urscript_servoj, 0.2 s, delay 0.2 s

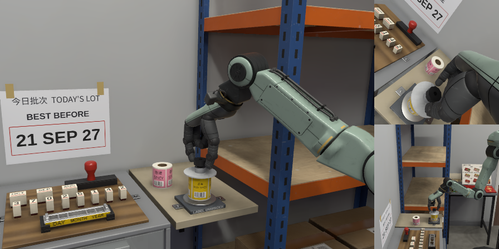R joints -43 16 107 -7 -87 10, 512 387 1000, 0 1 -100, 86 50 0, 27, tips 19 26 149, 19 91 150, 8 53 89, -14 48 80. Torso joints 739. Base. Camera -319 548 1270, 97 -14 -21, -14 -99 2
servoj([-0.7432, 0.2828, 1.8733, -0.1244, -1.5220, 0.1832])
rq_move(196)
set_thumb([0.019, 0.026, 0.149])
set_index([0.019, 0.091, 0.150])
set_middle([0.008, 0.053, 0.089])
set_ring([-0.014, 0.048, 0.080])
set_torso([0.739])
set_base([0.000, 0.000, 0.0000])

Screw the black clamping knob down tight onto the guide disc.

servoj([-0.7450, 0.2795, 1.8764, -0.1276, -1.5184, 0.1857])
rq_move(205)
set_thumb([0.019, 0.028, 0.149])
set_index([0.019, 0.085, 0.150])
set_middle([0.008, 0.052, 0.089])
set_base([0.000, 0.000, 0.0007])
